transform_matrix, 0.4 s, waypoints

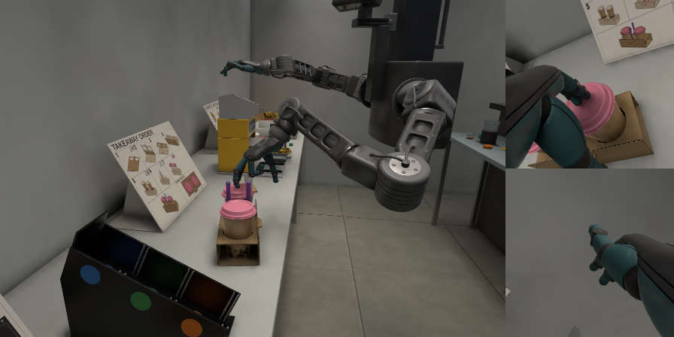R 599 -272 1174, 71 -3 -70, 70 -3 71, 0, tips 54 105 72, 21 103 125, 0 88 123, -14 103 122. L 503 240 917, 0 0 -100, -96 -29 0, 96, tips 15 12 123, 24 -106 124, 6 -107 125, -10 -40 66. Camera 515 1173 1246, 0 -96 -30, -100 0 0
right matrix: 0.037 0.704 0.709 0.599 0.999 -0.027 -0.026 -0.272 0.001 0.709 -0.705 1.174; gripper: 0.000; thumb: 0.054 0.105 0.072; index: 0.021 0.103 0.125; middle: 0.000 0.088 0.123; ring: -0.014 0.103 0.122
left matrix: 0.293 -0.956 0.000 0.503 -0.956 -0.293 -0.002 0.240 0.002 0.000 -1.000 0.917; gripper: 0.096; thumb: 0.015 0.012 0.123; index: 0.024 -0.106 0.124; middle: 0.006 -0.107 0.125; ring: -0.010 -0.040 0.066

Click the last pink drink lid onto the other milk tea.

right thumb: 0.055 0.105 0.073; middle: 0.000 0.089 0.122; ring: -0.013 0.103 0.122
left matrix: 0.293 -0.956 -0.005 0.498 -0.956 -0.293 -0.003 0.239 0.001 0.006 -1.000 0.915; index: 0.024 -0.107 0.124; middle: 0.006 -0.106 0.125
